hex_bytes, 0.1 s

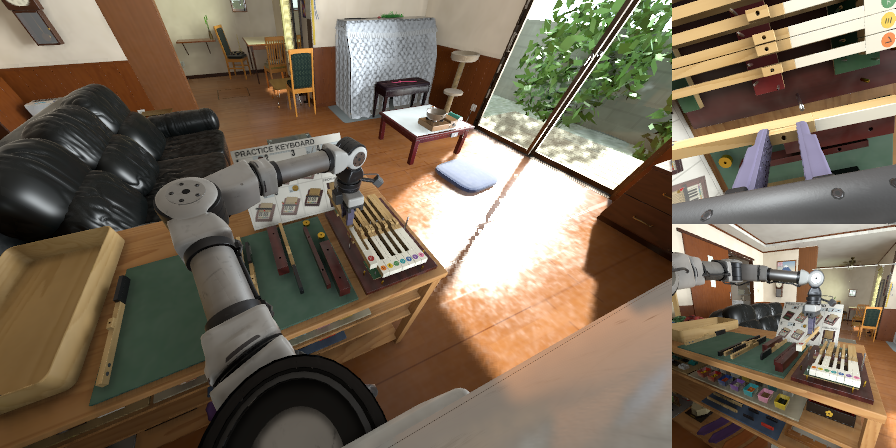R 35 503 513, 0 100 0, 36 0 -93, 28. Base. Camera 659, 0 72 69, 100 0 0

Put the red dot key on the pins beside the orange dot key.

8597F8897800800800FFF800800800
